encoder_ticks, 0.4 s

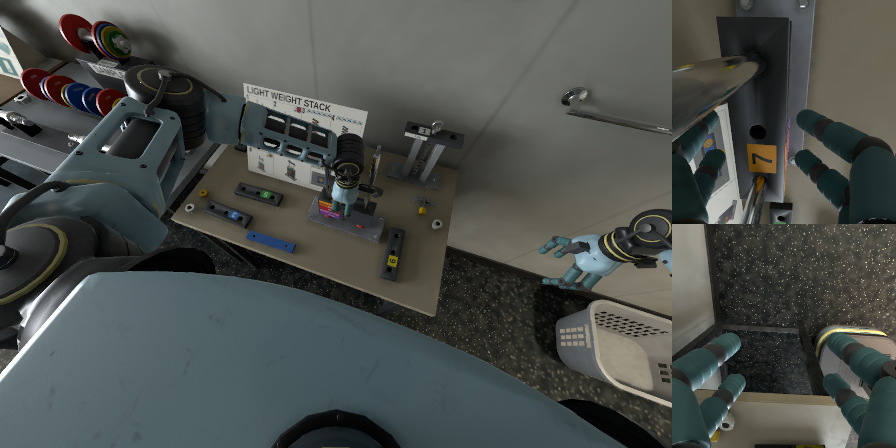R joints 37 72 -51 91 -104 79 11, 444 -440 162, 0 0 -100, -100 -7 0, 64, tips 19 -40 131, 19 40 131, -19 40 131, -19 -41 131. L joints 84 33 -111 101 -106 66 -107, 450 113 140, 8 1 -100, -100 -1 -8, 58, tips 18 17 131, 19 -58 131, -19 -57 131, -19 17 131. Torso joints 774. Base. Camera 113 20 713, 42 15 -90, 34 -94 0
2472,2871,1472,3087,859,2942,2172,64,19,-40,131,19,40,131,-19,40,131,-19,-41,131,2999,2426,783,3193,847,2800,836,58,18,17,131,19,-58,131,-19,-57,131,-19,17,131,774,0,0,2048

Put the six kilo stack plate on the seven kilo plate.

2472,2871,1472,3087,859,2943,2171,64,19,-40,131,19,41,131,-19,41,131,-19,-40,131,3000,2422,790,3337,796,2866,1149,58,18,17,131,19,-57,131,-19,-57,131,-19,17,131,774,0,0,2048
